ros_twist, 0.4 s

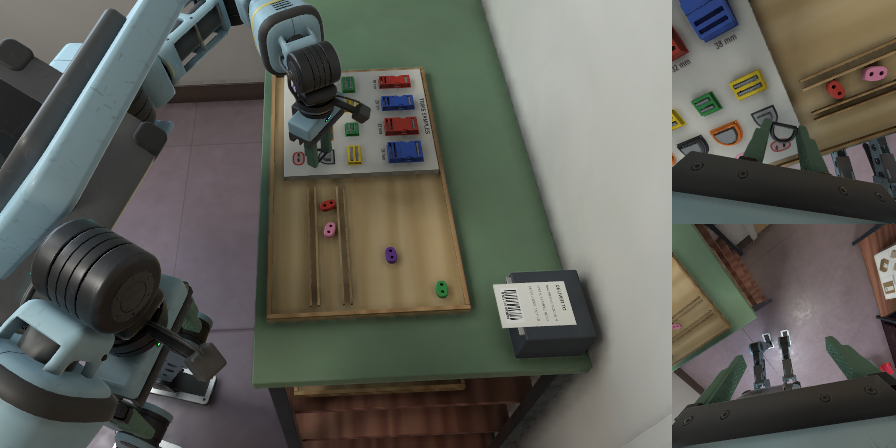R 396 -173 311, 0 0 -100, 0 -100 0, 110. L 389 373 66, 0 0 -100, -30 -95 0, 35. Base. Camera 641 -337 907, -17 55 -82, 96 27 -2

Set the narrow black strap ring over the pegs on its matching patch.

right_twist: {linear: {x: 0.000, y: 0.000, z: 0.000}, angular: {x: 0.00, y: 0.00, z: 0.00}}
right_gripper: {position: 0.110}
left_twist: {linear: {x: 0.019, y: 0.059, z: -0.019}, angular: {x: 0.00, y: 0.00, z: 1.29}}
left_gripper: {position: 0.000}
cmd_vel: {linear: {x: 0.000, y: 0.000}, angular: {z: 0.000}}
